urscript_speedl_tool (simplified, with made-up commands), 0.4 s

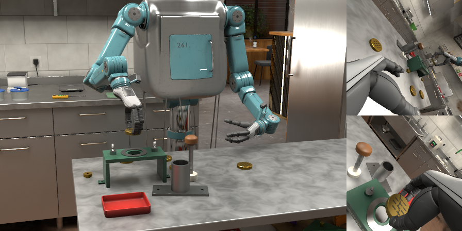R -130 375 1376, 0 100 0, 49 -1 -87, 47, tips 15 14 124, 21 77 125, 4 75 125. L 225 459 1692, -99 -13 -1, 3 -31 95, 96, tips 15 12 123, 21 -106 124, 4 -106 125. Base. Camera 556, 0 23 97, 100 -1 0

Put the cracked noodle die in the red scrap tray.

right: speedl(in_tool([0.001, 0.001, -0.023, 0.00, 0.00, 0.00]), a=5)
right: rq_move(171)
right: set_thumb([0.000, 0.000, 0.000])
right: set_index([0.000, 0.000, 0.000])
right: set_middle([0.000, 0.000, 0.000])
left: speedl(in_tool([0.000, 0.000, 0.000, 0.00, 0.00, 0.00]), a=5)
left: rq_move(0)
left: set_thumb([0.000, 0.000, 0.000])
left: set_index([0.000, 0.000, 0.000])
left: set_middle([0.000, 0.000, 0.000])
set_base([0.000, 0.000, 0.000])
